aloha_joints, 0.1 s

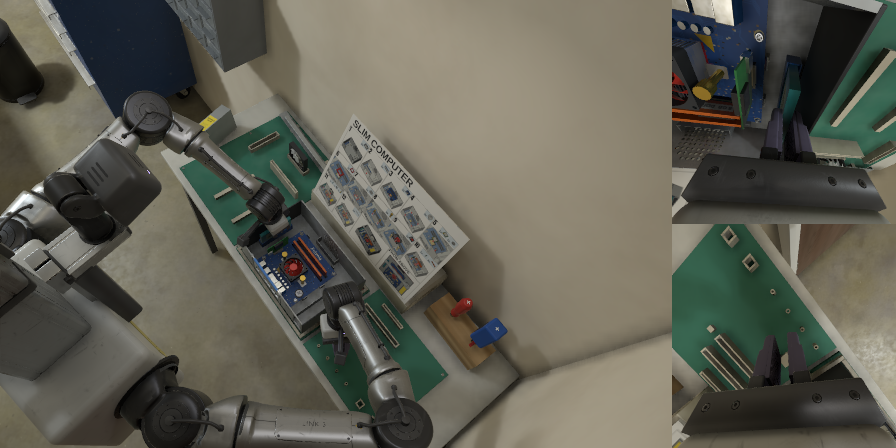R joints 94 58 -120 119 85 -91 14, 375 -341 94, -29 -31 -90, -74 67 1, 13. L joints 93 14 -117 95 82 -62 72, 513 14 77, 14 0 -99, 22 98 3, 8. Torso joints 356. Base. Camera 135 -412 1254, 38 23 -90, 65 -76 8
[1.625, 0.241, -2.045, 1.666, 1.426, -1.087, 1.261, 0.09, 1.639, 1.006, -2.087, 2.073, 1.489, -1.581, 0.239, 0.13, 0.356, 0.000, 0.000, 0.000]

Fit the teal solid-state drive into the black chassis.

[1.625, 0.241, -2.045, 1.666, 1.426, -1.087, 1.261, 0.25, 1.639, 1.006, -2.088, 2.073, 1.489, -1.581, 0.239, 0.13, 0.356, 0.000, 0.000, 0.000]
